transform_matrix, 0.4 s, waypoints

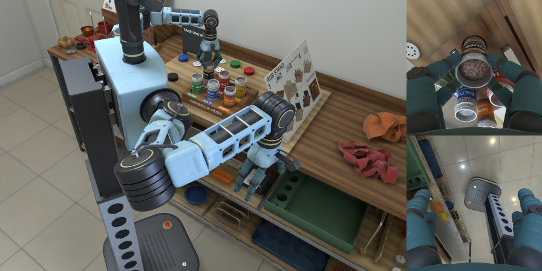R 242 -420 314, 0 0 -100, -95 -31 0, 112, tips 19 -66 131, 19 66 131, -19 66 131, -19 -66 131. L 491 386 160, 0 0 -100, 99 -15 0, 30, tips 19 23 130, 19 -23 131, -19 -23 131, -19 23 131. Base. Camera -139 -856 966, 33 66 -67, 91 -42 2
right matrix: 0.313 -0.950 0.001 0.242 -0.950 -0.313 0.001 -0.420 -0.001 -0.001 -1.000 0.314; gripper: 0.112; thumb: 0.019 -0.066 0.131; index: 0.019 0.066 0.131; middle: -0.019 0.066 0.131; ring: -0.019 -0.066 0.131
left matrix: 0.147 0.989 -0.003 0.491 0.989 -0.147 0.002 0.386 0.001 -0.003 -1.000 0.160; gripper: 0.030; thumb: 0.019 0.023 0.130; index: 0.019 -0.023 0.131; middle: -0.019 -0.023 0.131; ring: -0.019 0.023 0.131
base: 0.000 0.000 0.000

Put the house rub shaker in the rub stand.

right matrix: 0.313 -0.950 0.002 0.242 -0.950 -0.313 0.001 -0.420 -0.001 -0.002 -1.000 0.314
left matrix: 0.147 0.989 -0.002 0.490 0.989 -0.147 0.001 0.387 0.001 -0.002 -1.000 0.140; gripper: 0.015; thumb: 0.018 -0.005 0.118; index: 0.019 0.019 0.106; middle: -0.019 0.018 0.106; ring: -0.019 -0.018 0.107
